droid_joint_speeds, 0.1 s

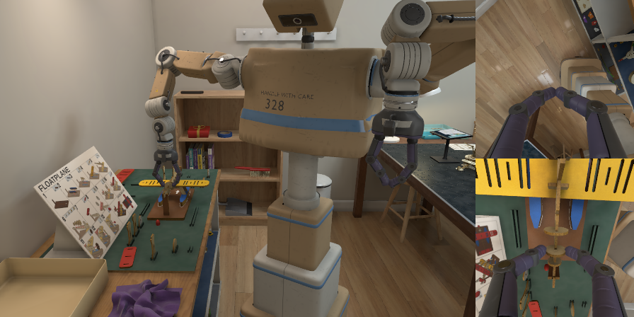R joints 47 103 -99 121 -39 -15 -21, 110 -521 128, 0 0 -100, -50 86 0, 26, tips 0 -20 146, 0 22 146. L joints 131 45 -115 114 -83 27 -116, 347 320 393, 0 0 -100, 0 -100 0, 0, tips 0 9 145, 0 -5 146. Torso joints 610. Base. Camera 1092 416 667, -81 -50 -31, -52 85 -1

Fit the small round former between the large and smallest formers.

[-0.03, 0.00, -0.09, 0.00, 0.17, -0.04, -0.06, 0.91, 0.000, 0.000, 0.000, 0.000, 0.000, 0.000, 0.00, 0.00, 0.00, 0.00, 0.00, 0.00, 0.00, 1.00, 0.000, 0.000, 0.000, 0.000, 0.000, 0.000, 0.000, 0.000, 0.000, 0.00]
